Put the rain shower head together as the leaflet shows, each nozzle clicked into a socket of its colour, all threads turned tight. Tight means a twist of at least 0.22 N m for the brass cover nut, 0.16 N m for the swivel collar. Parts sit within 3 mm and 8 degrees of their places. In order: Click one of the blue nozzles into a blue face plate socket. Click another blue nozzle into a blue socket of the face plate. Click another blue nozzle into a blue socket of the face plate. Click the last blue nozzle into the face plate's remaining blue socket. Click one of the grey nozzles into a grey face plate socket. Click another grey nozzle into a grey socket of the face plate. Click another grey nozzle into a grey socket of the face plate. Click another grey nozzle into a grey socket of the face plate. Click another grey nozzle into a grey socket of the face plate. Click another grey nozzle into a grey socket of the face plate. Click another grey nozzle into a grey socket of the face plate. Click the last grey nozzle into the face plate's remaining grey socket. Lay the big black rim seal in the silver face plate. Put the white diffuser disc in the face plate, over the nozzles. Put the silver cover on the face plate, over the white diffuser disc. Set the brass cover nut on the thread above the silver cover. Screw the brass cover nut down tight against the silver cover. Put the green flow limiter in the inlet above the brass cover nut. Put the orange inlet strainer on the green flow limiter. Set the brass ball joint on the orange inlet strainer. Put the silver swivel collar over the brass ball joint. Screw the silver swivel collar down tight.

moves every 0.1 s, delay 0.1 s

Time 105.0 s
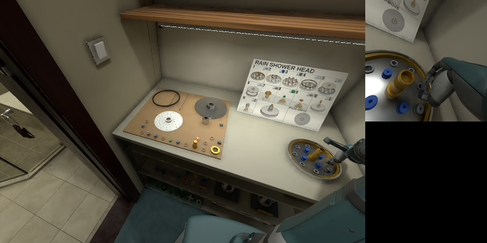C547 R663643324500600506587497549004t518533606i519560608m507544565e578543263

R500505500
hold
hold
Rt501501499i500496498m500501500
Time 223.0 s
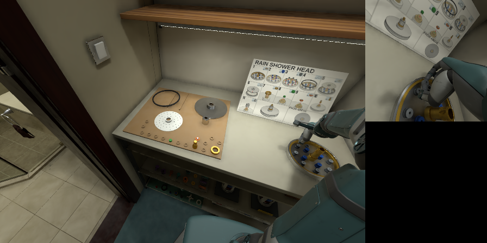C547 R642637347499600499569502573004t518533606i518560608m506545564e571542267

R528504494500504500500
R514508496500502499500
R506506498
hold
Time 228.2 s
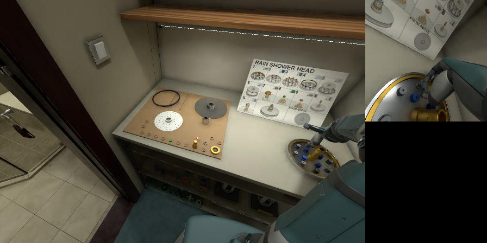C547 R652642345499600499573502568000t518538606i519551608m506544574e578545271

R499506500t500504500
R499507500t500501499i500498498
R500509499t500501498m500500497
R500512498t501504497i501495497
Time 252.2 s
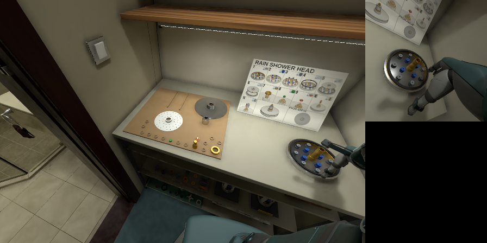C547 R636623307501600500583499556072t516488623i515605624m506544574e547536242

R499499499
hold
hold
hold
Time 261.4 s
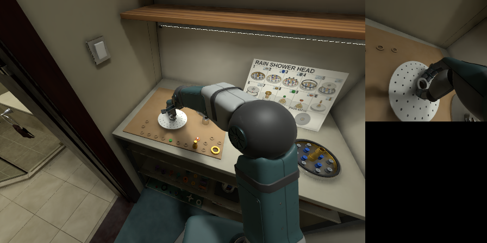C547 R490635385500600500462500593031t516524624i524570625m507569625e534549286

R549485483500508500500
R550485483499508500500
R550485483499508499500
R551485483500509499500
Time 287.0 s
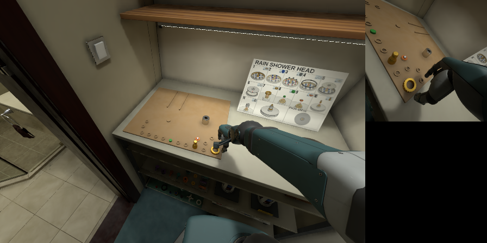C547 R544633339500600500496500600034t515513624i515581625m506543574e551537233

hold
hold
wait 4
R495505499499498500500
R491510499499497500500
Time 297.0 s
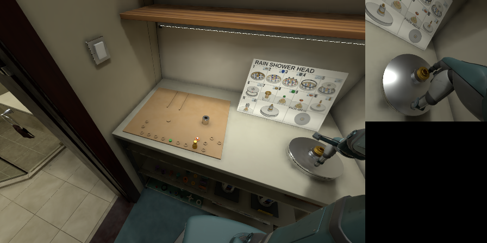C547 R642630321500600501579500561061t515497624i514603624m506543574e560537252

R491500490i502490502
R489500493i503489503
R487500497499498500500i504489503
R486500501i504491502
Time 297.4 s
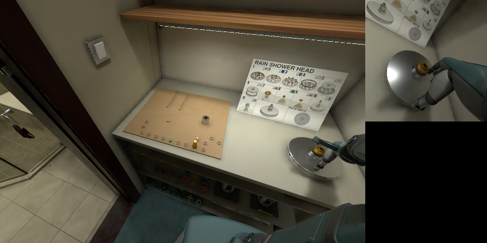C547 R638630317500600501580499560058t515497624i513597625m506543574e556536249

R486501505499497501500
R487501509499496500500i505498501
R489500511500496500500i504502500
R492500513500496500500i503505500
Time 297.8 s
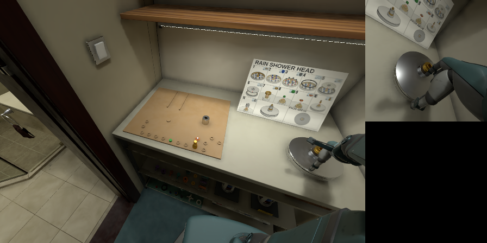C547 R634630318500600500577500563054t515497624i516588626m506543574e554536247

R495500514500496500500i501506499
R498500513500497500500i500507499
R502500513i500509499
R505500512500499500500i499508499
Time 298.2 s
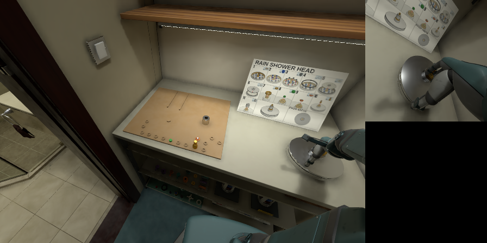C547 R632630323500600500575500567055t515497624i518591626m506543574e555536248

R508500510i499508499
R509500507i498505499
R511500504500501500500
R512500500500502500500i498499500
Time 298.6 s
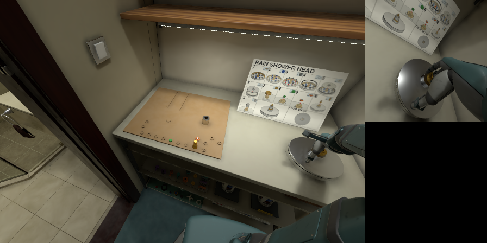C547 R636630327500600500574500567060t515497624i517600625m506543574e559537252

R511500497500503500500i498497500
R510500494500503500500i498496500
R509500491500503500500i497495500
R508500488500503500500i497494501
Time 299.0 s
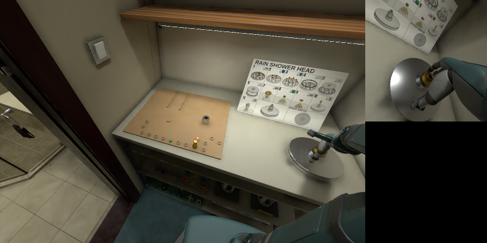C547 R640631325500600500577500564060t515497624i517601624m506543574e561537253

R505500486500503500500i497493501
R501499485500503500500i498491502
R498500486i499489502
R494500487500501500500i501488503
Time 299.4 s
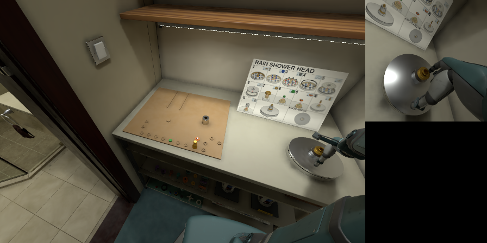C547 R641630321500600500579500561061t515497624i513602624m506543574e560537252

R491500490i502488503
R489500493i503488502
R490501496i504491502
R494501499i504495501
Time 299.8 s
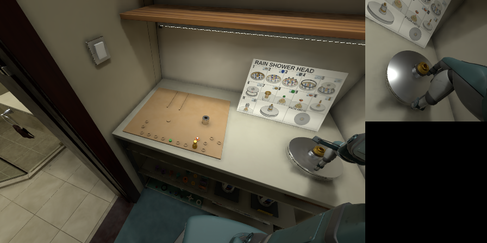C547 R639630317500600500580500561055t515497624i512591626m506543574e556536249

Ri504499501
Ri503502500
Ri503504500
Ri503506499
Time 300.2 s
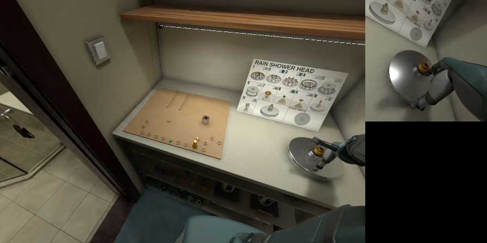C547 R638630317500600500580500561054t515497624i515588626m506543574e555536249

R496500502i503507499
R491500503500498500500i503508499
R488500506500497500500i503509499
R488500509500496500500i503509499
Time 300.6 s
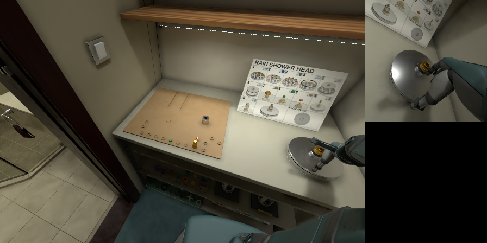C547 R635630317500600500579500562055t515497624i515590626m506543574e554536248

R489500512500496500500i503510499
R492500514500496500500i503512498
R495500514500496500500i502513498
R499500515500497500500i501514497
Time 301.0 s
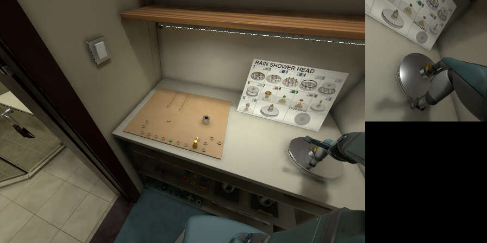C547 R632631320499600500576500565055t515497624i517590627m506543574e554536248

R502500515500498500500i500515497
R506499513
R508499509i497508497
R509500506i498502499
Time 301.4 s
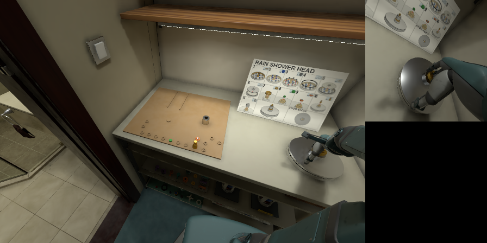C547 R633630325499600500574501567062t515497624i518605624m506543574e556537250

R510501504i498498500
R511500501500501499500i498493501
R511500498501502499500i499492502
R510500495501503500500i499493502
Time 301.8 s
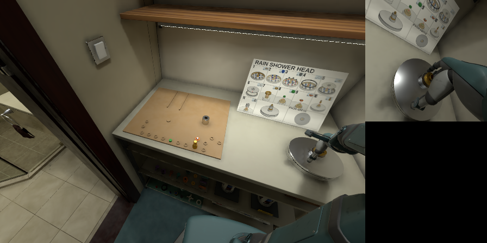C547 R638631327500600500575500566060t515497624i516602624m506543574e560537253

R509500491500503500500i499493502
R508500489500503500500i498492501
R505500487500503500500
R501500485500503500500i498490502
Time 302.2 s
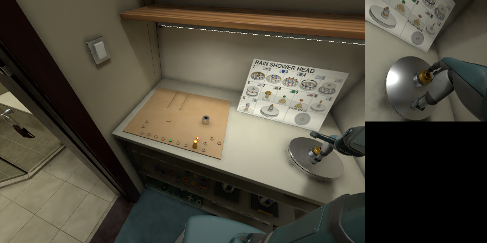C547 R641631324500600500578500563061t515497624i516602624m506543574e560537253

R497499485i499488502
R494500487500501500500i500487503
R491500490i502487503
R488500493i503488502
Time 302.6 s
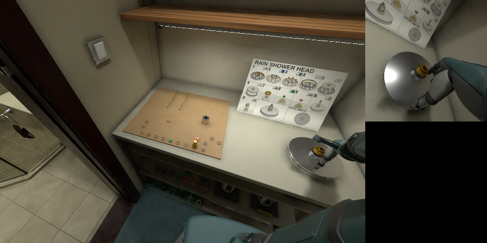C547 R640630319500600500580500561058t515497624i512597625m506543574e558537251

R487501497i504491502
R487501500499498500500i504496501
R488500503499497500500i504501500
R487500507500497500500i503503500
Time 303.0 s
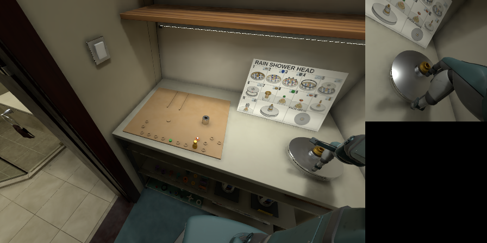C547 R636631317500600500579500562053t515497624i514587627m506543574e555536248

R489500510500497500500i503506499
R492500511500496500500i502507499
R495500512i501508499
R498500513500497500500i500509499
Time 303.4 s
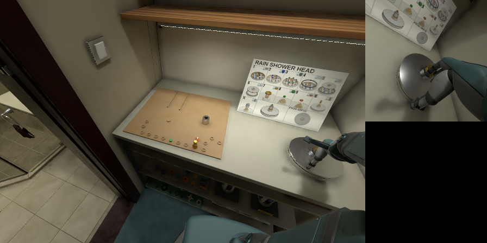C547 R632631320500600500576500565054t515497624i517589626m506543574e554536248

R502500513i499510499
R505500512500499500500i499510498
R508499510i498510498
R510499507
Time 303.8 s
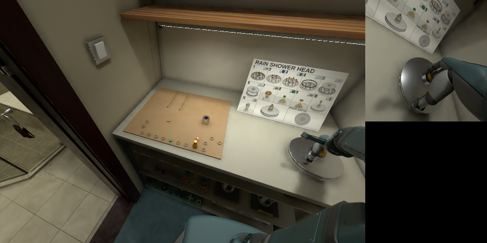C547 R633631325500600500574500567057t515497624i518595626m506543574e556536250

R512500504500501500500i497505498
R512500501500502500500i498501499
R512500497500503500500i498499500
R511500494500503500500i499497501
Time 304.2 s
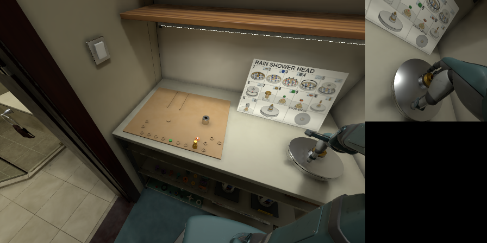C547 R638630327500600500575500566061t515497624i515602624m506543574e560537253

R509500491500503500500i499495501
R507500489500503500500i499494501
R504500488500503500500i499493502
R501500487i499491502
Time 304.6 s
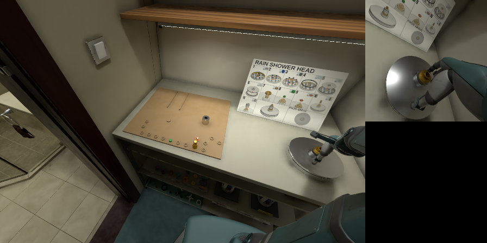C547 R641631323500600500578500562061t515497624i515603624m506543574e560537253

R498500486500502500500i499489502
R495500487i500488502
R491500490i502488503
R489500493i503489503
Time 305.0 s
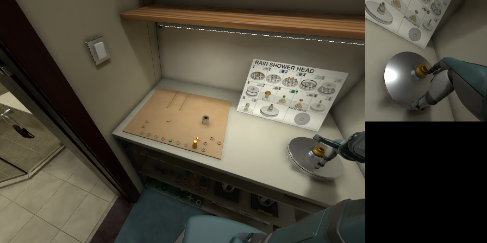C547 R640630319500600500580500561059t515497624i512599624m506543574e558537251

R490501496
Ri504494501
R497500501i504498500
Ri503502500
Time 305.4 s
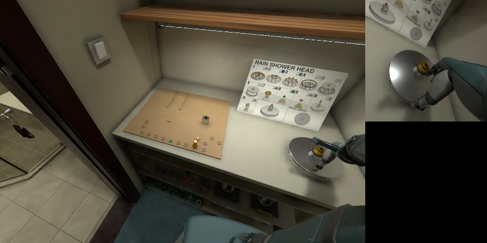C547 R638631317500600500580500561054t515497624i514589627m506543574e556536249

R498500502i503504500
Ri503505500
R496500503i503506499
R491500504500498500500i503508499
R488500506500496499500i503508499
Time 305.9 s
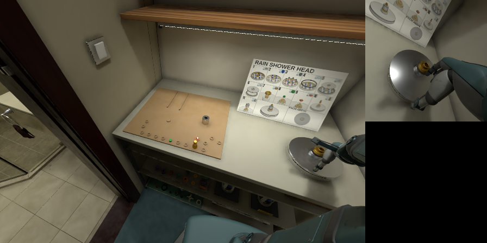C547 R637631316499600500580500561055t515497624i514590626m506543574e554536248

R487500509500496499500i504509499
R489499513500496500500i504510499
R492499515500496500500i503512498
R496499515500496500500i501512498
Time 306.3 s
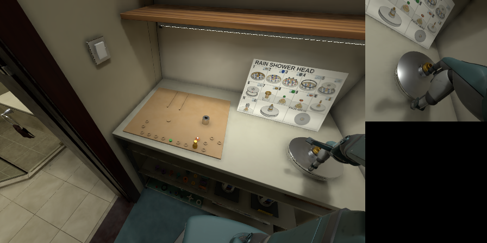C547 R633631319500600500577500564055t515497624i517591627m506543574e554536248

R499500515i501514497
R502500515501498500500
R506499513i500513496
R508499509
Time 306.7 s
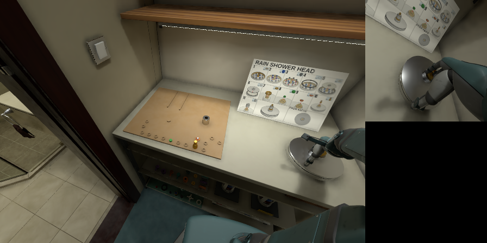C547 R632631324500600500574500567060t515497624i519600625m506543574e557537250

R509500507i497501499
R510500504500501500500i496493502
R512500500i497492502
R512500497500502500500i499493502
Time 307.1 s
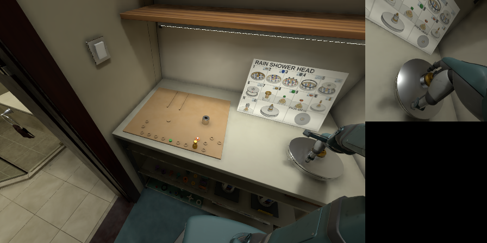C547 R636630327499600500575500566061t515497624i516603624m506543574e559537252

R510500494500503500500i499495501
R509500490500503500500i498494501
R507501488500503500500
R504500486500503500500i497492501
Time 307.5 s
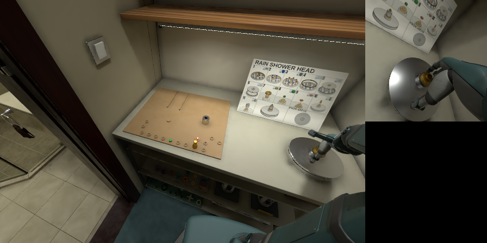C547 R640630325500600500577500564060t515497624i517601624m506543574e561537253

R501500485500503500500i498490502
R498500486i499488502
R494500487500501500500i500487503
R491501490i502487503
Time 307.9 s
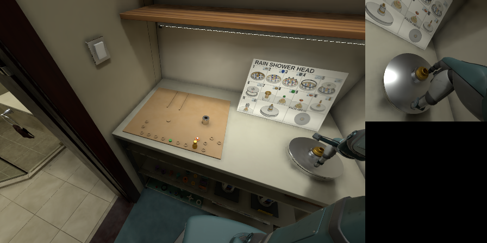C547 R641630320500600500579500561060t515497624i513601624m506543574e559537252

R488501493i503488502
R490501496i504491502
Ri504496501
R498500501i503501500
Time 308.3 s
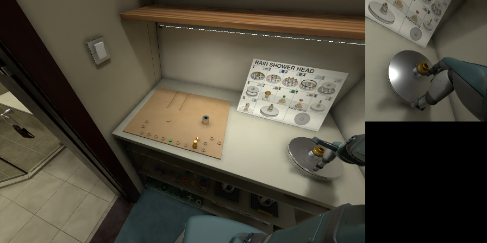C547 R638631317500600500580500561054t515497624i514588626m506543574e556536249

Ri502503500
Ri502505500
R495500502i502506499
R491500503500498500500i503507499
